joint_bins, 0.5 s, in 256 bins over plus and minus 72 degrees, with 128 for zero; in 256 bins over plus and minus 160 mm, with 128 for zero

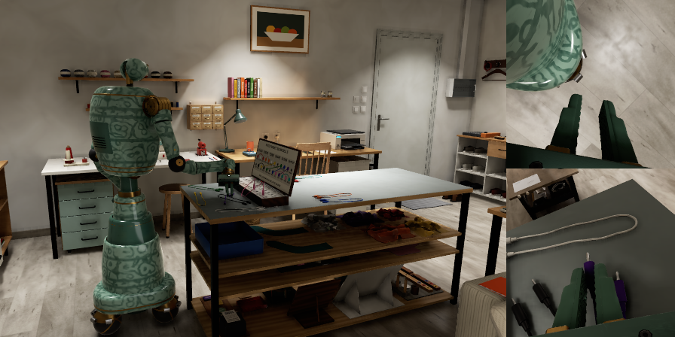R joints 1 19 22 84 16 -136 -26, 201 -597 856, -57 -59 -57, -72 70 0, 10. L joints -13 10 -16 59 27 -60 26, 106 259 555, -19 0 -98, -1 100 0, 20. Torso joints 420. Base. Camera -1310 -1936 1404, 77 60 -20, 62 -79 1

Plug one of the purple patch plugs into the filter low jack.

98 131 111 177 95 113 111 0 128 128 128 128 128 128 128 46 128 128 128 128
